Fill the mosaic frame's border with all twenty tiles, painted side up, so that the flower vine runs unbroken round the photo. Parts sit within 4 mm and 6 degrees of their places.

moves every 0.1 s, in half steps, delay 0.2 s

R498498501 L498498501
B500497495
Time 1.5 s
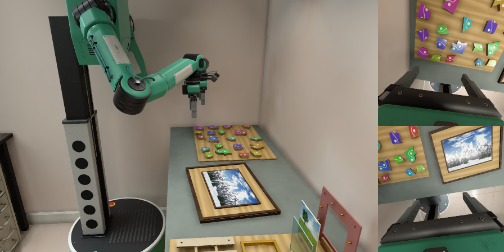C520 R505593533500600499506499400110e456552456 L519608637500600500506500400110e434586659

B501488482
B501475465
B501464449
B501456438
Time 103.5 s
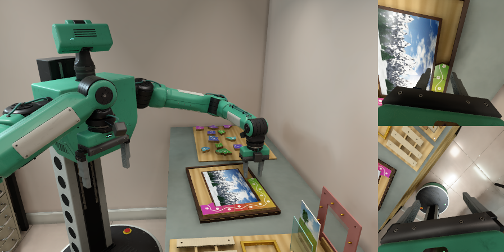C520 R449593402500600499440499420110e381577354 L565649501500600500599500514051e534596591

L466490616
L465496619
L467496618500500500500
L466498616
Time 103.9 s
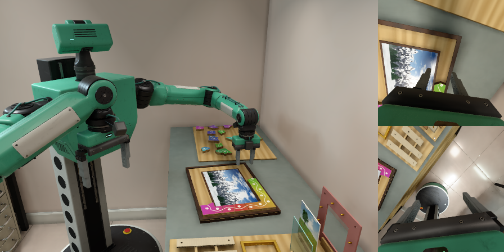C520 R449593402500600499440499420110e381578354 L559647523500600500599500515051e523588613

L464498617
L465498619
L467498618
L466498616500498500500
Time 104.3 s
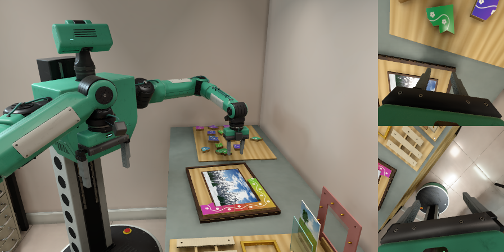C520 R449593402500600499440499420110e381578354 L553647547500600500599500515051e507575631

L464500617
L465504619e415436540
L468510611e421448533
L472514598
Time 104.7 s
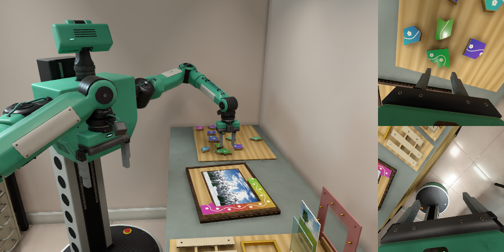C520 R449593402500600499440499420110e381578354 L546647572500600500599500516051e489560642

L477520579
L483526553
L490522528
L494510511
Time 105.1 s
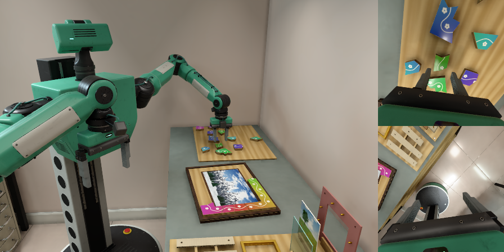C520 R449593402500600499440499420110e381578354 L541651591500600499599500516051e479552645

hold
L497498499
hold
hold
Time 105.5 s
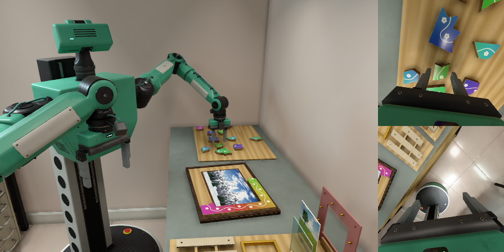C520 R449593402500600499440499420110e381578354 L540654593500600500599500516051e478552645

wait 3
L497496499
hold
hold
L497498499
hold
L499500498
L499510498
L500522500500498500500
L500526500
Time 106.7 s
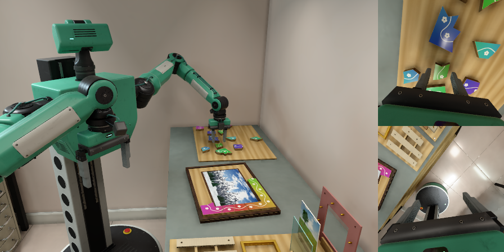C520 R449593402500600499440499420110e381578354 L541654593500600500599500516051e479553645

L497524499
L497512499
hold
hold
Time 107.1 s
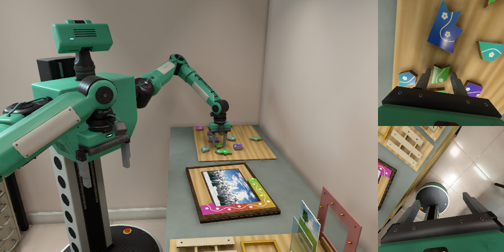C520 R449593402500600499440499420110e381578354 L541659592499600500599501517051e482554645

L497498499500500500477
hold
hold
hold
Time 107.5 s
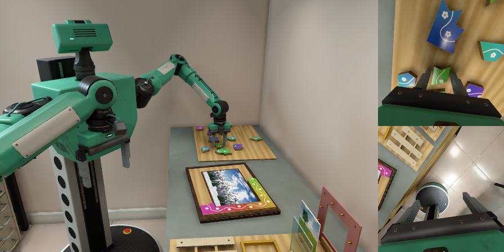C520 R449593402500600499440499420110e381578354 L541659592500600500599501517039e482554645

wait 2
L498482501
L497466499
L500458494500508500500
L502460484502518499500
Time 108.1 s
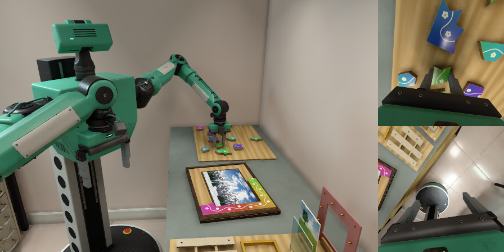C520 R449593402500600499440499420110e381578354 L541657593499600500599501517038e480553645

L508464468500532500500
L511472454500546500500
L515480442500560500500
L518488434500568500500
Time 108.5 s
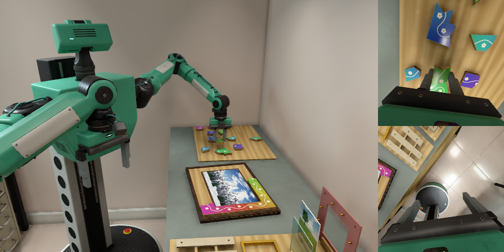C520 R449593402500600499440499420110e381578354 L542650588500600500600500500038e482554645

L518494430500572500500e550546485
L518498430500574500500
L518498430497574499500
L517498432498572501500
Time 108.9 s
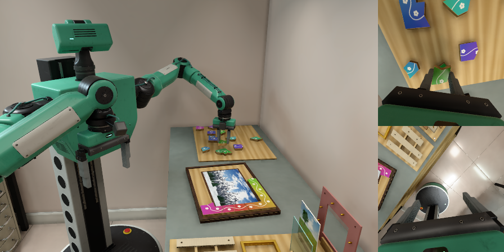C520 R449593402500600499440499420110e381577354 L546648574500600500588500453038e491562641

L517498432500572500500
L519498431500572500500
L518498430499572498500
L516498430499572498500
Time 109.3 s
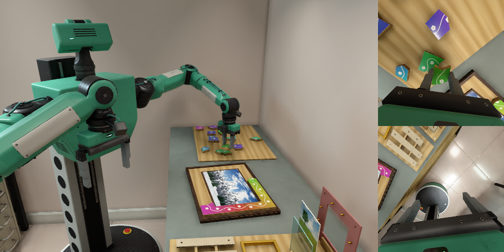C520 R449593402500600499440499420110e381577354 L550648560499600500552500415038e502571635

L516498430500574500500
L519498431500574500500
L519498431500572500500
L519498431500572500500
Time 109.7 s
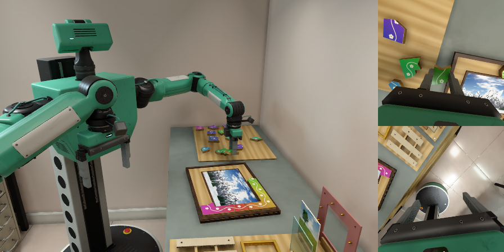C520 R449593402500600499440499420110e381577354 L554648546499600500502500400038e513580626

L516498430499572498500
L516498430499572498500
L517498432500574500500e542530439
L519498431500574500500e542524435
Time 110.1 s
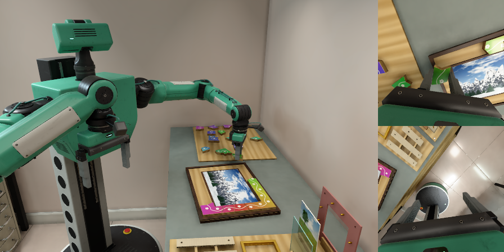C520 R449593402500600499440499420110e381577354 L558648531500600500452500412038e522588615

L519500431499572498500e538520436
L517504432499572498500
L516508439500566500500
L514512446500556500500
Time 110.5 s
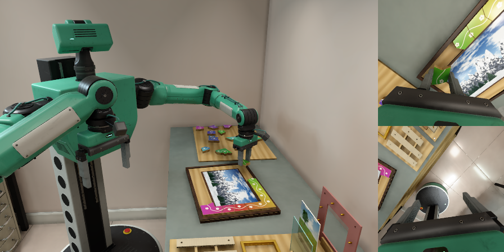C520 R449593402500600499440499420110e381578354 L562648517500600500415500448038e529592602

L508516462500540500500
L503518477499526498500
L501510491
L499502498500504500500
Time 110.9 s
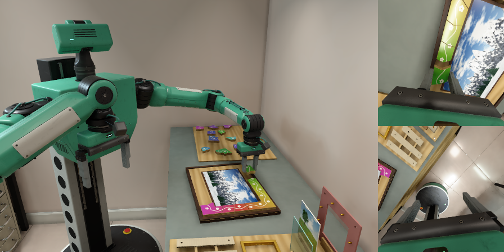C520 R449593402500600499440499420110e381578354 L565651507500600500402500482038e533596594

L498498501
hold
hold
hold
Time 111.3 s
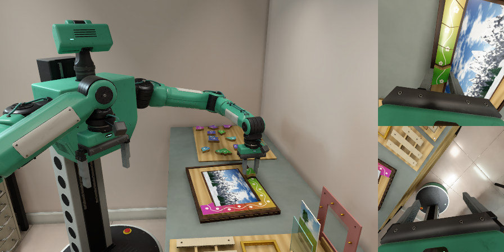C520 R449593402500600499440499420110e381578354 L565653506500600500401500485038e533596594

hold
hold
hold
hold
hold
L499498503
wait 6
L496504502
L495512504
L497518503500502500500
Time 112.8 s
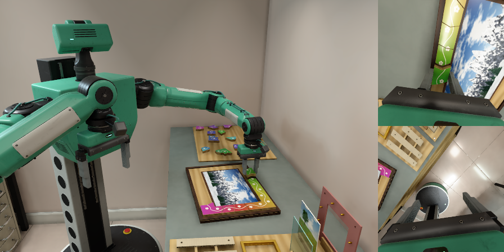C520 R449593402500600499440499420110e381578354 L565653506500600500401500485038e533596594

L498516501
L498514496
L500512496
L498508496
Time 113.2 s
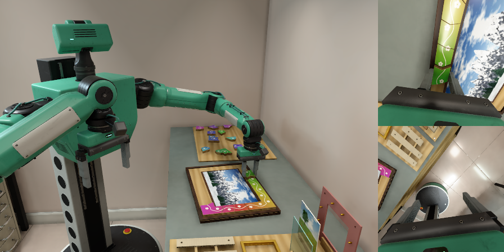C520 R449593402500600499440499420110e381578354 L565656507500600500401500486038e532597594

hold
hold
hold
hold
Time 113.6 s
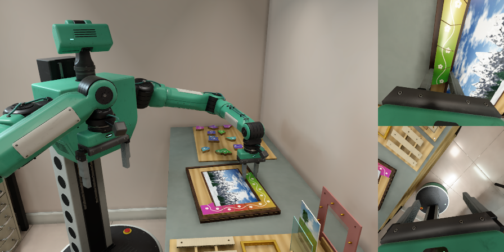C520 R449593402500600499440499420110e381578354 L565658506500600500401500486038e532598593

L498498501500500500513
hold
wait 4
L498490501
L498476501
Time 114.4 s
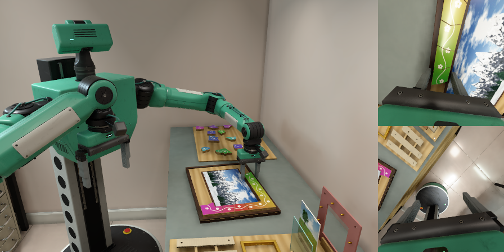C520 R449593402500600499440499420110e381578354 L565658506500600500401500486051e532598593

L499464507
L497458519
L493460544500498500500
L490466574500496500500
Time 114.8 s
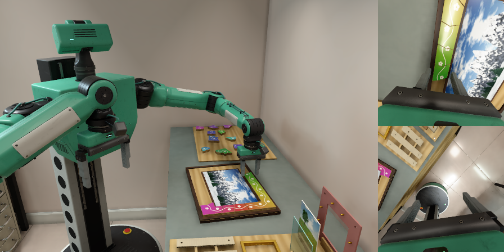C520 R449593402500600499440499420110e381578354 L565652508500600500401500486051e532596595

L486476601500496500500
L485484619500496500500
L484490628500494500500
L483494631500494500500
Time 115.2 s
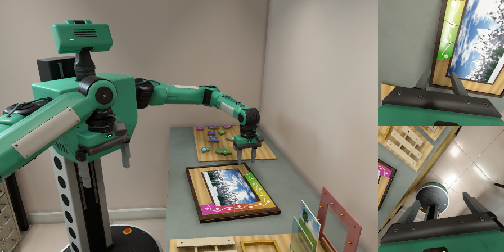C520 R449593402500600499440499420110e381578354 L563647527500600500401500483051e524589612

L483496631500494500500
L483498631500494500500
L483498631501494502500
L481498631501496502500
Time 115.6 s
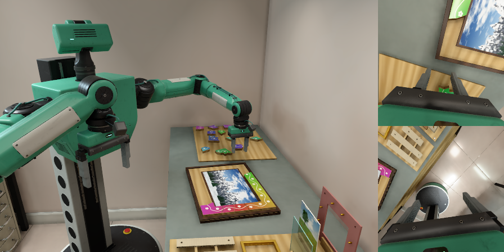C520 R449593402500600499440499420110e381578354 L560647554500600500402500479051e508576630

L483496631500496500500e422438548
L483496631500494500500e424444541
L483496631500494500500e427450533
L481498631500494500500e429454527
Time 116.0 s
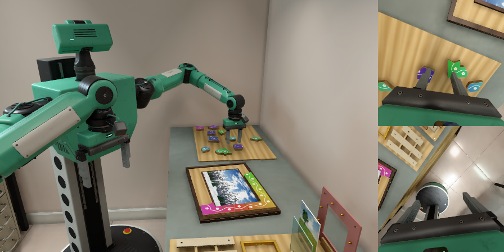C520 R449593402500600499440499420110e381578354 L557647581500600500403500475051e491563641

L480498630502494499500e437458520
L482498629502494499500e443464515
L483500631500496500500e449474513
L483504631500496500500e454480510
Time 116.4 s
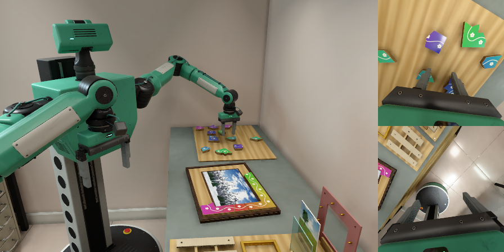C520 R449593402500600499440499420110e381578354 L554647608500600500404500471051e477553646

L484510624502494499500e466488508
L484516611502494499500e476496506
L486520586
L491526556500498500500
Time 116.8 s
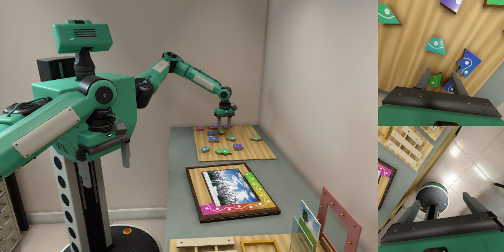C520 R449593402500600499440499420110e381578354 L551649634500600500405500468051e470551648

L495522530
L496510512
hold
hold
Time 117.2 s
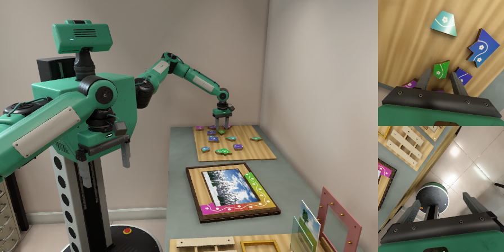C520 R449593402500600499440499420110e381578354 L550654642500600499406500467051e470552648

hold
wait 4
L498498496
hold
hold
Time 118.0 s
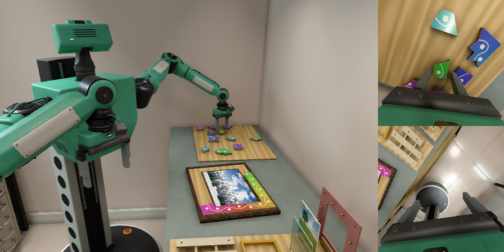C520 R449593402500600499440499420110e381578354 L550654642500600500406500467051e470552648

hold
L498510501
L498522501500498500500
L497526499
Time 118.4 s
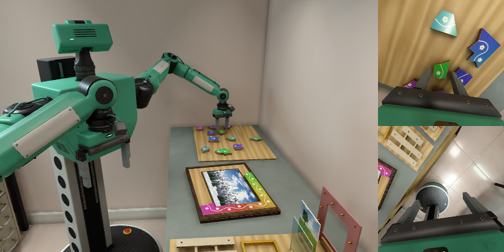C520 R449593402500600499440499420110e381578354 L550655642500600500406500467051e470552648

L497520499
L497510499
hold
L498498501
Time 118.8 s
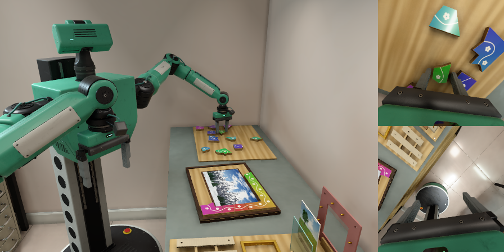C520 R449593402500600499440499420110e381578354 L550659642500600500406499466051e472553648

L498498501502500499477
hold
hold
hold
hold
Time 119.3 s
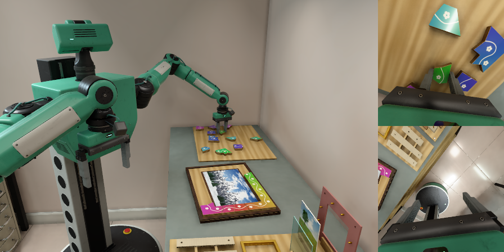C520 R449593402500600499440499420110e381578354 L550659642500600500406500466038e472553648

hold
L497482499
L498466496
L499458487
L501458471498502501500
L504464442
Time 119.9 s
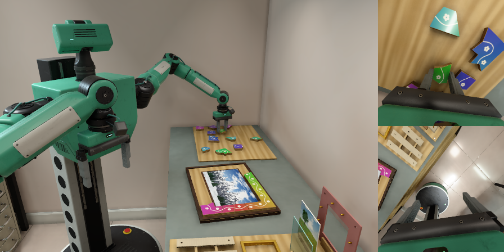C520 R449593402500600499440499420110e381578354 L550655641500600500406500466038e470552648

L507472413500504500500
L510482390500506500500
L513488375500506500500
L512492369500506500500e546528491
